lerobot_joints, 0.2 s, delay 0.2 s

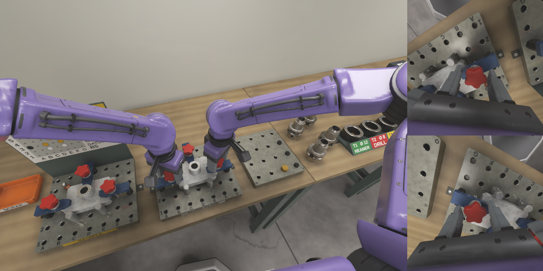R joints 126 32 50 115 -47 -73 45, 437 -115 75, 0 0 -100, -67 74 0, 52. L joints 136 10 43 112 -33 -58 51, 415 44 75, 0 0 -100, 51 86 0, 52. Torso joints 701. Base. Camera 127 -13 588, 64 -11 -76, -17 -99 0
{"right_j1.pos": 126.1, "right_j2.pos": 32.0, "right_j3.pos": 50.1, "right_j4.pos": 114.6, "right_j5.pos": -47.3, "right_j6.pos": -73.5, "right_j7.pos": 44.8, "right_grip.pos": 55, "left_j1.pos": 136.4, "left_j2.pos": 10.4, "left_j3.pos": 43.4, "left_j4.pos": 112.0, "left_j5.pos": -32.9, "left_j6.pos": -57.8, "left_j7.pos": 50.8, "left_grip.pos": 55, "t1.pos": 700.6, "forward.pos": 0.0, "left.pos": 0.0, "turn_left.pos": 0.0}

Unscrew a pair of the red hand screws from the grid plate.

{"right_j1.pos": 136.7, "right_j2.pos": 22.3, "right_j3.pos": 38.4, "right_j4.pos": 114.5, "right_j5.pos": -38.1, "right_j6.pos": -61.1, "right_j7.pos": 99.7, "right_grip.pos": 55, "left_j1.pos": 124.3, "left_j2.pos": 20.4, "left_j3.pos": 55.0, "left_j4.pos": 111.8, "left_j5.pos": -44.6, "left_j6.pos": -71.7, "left_j7.pos": -1.6, "left_grip.pos": 55, "t1.pos": 700.4, "forward.pos": -0.1, "left.pos": 0.0, "turn_left.pos": 0.0}
